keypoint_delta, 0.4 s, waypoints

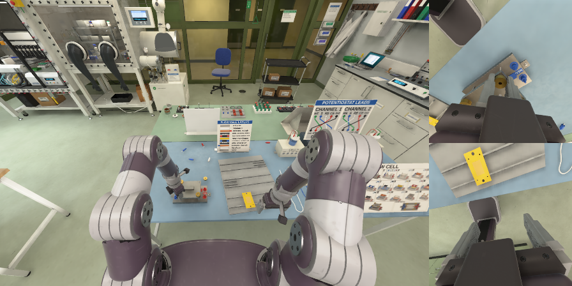R 258 681 267, 0 100 1, 100 0 1, 94. L -202 772 387, 0 100 0, -67 0 74, 25. Base. Camera 868, 0 69 72, 100 0 0

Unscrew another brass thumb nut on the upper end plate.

R500500500499500499499500499 L499500500508499523493499478 B500500500
